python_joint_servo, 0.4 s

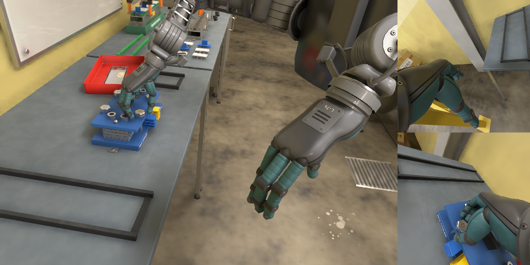R joints 102 72 -112 123 54 -59 65, 516 -287 87, 0 1 -100, 100 -4 0, 40, tips 16 18 124, 24 74 126, 6 72 124, -10 40 65. L joints 59 56 -40 126 57 -98 51, 496 235 229, 0 0 -100, -100 0 0, 96, tips 15 12 123, 21 -106 124, 4 -106 125, -12 -107 122. Torso joints 262. Base. Camera 791 434 533, -46 -69 -56, -85 53 5
right.servo_j([1.780, 1.250, -1.954, 2.140, 0.946, -1.027, 1.141])
right.gripper.move(0.040)
right.move_thumb(0.016, 0.018, 0.124)
right.move_index(0.024, 0.074, 0.126)
right.move_middle(0.006, 0.072, 0.124)
right.move_ring(-0.010, 0.040, 0.065)
left.servo_j([1.033, 0.985, -0.692, 2.198, 1.003, -1.708, 0.898])
left.gripper.move(0.096)
left.move_thumb(0.015, 0.012, 0.123)
left.move_index(0.021, -0.106, 0.124)
left.move_middle(0.004, -0.106, 0.125)
left.move_ring(-0.012, -0.107, 0.122)
torso.move(0.262)
base.move(0.000, 0.000, 0.000)

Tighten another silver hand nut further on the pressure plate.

right.servo_j([1.776, 1.247, -1.957, 2.135, 0.949, -1.024, 1.136])
right.gripper.move(0.046)
right.move_thumb(0.015, 0.018, 0.124)
right.move_index(0.024, 0.075, 0.126)
right.move_middle(0.006, 0.082, 0.126)
left.servo_j([1.035, 0.985, -0.692, 2.196, 1.004, -1.708, 0.896])
